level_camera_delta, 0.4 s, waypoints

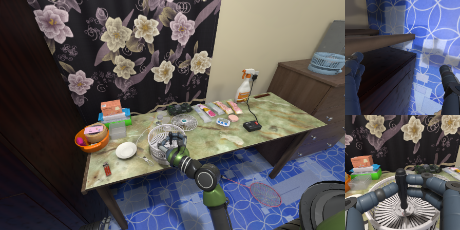R -9 470 464, -27 2 96, 96 -1 27, 11, tips 0 -14 128, 12 13 131, -12 13 131. L -318 915 215, -14 87 48, 23 50 -83, 126, tips 0 75 145, 12 -74 147, -12 -74 147. Camera 1354, 0 61 80, 100 0 0

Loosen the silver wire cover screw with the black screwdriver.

R504497497502551500489t500502500i500498498m500498498 L500500500
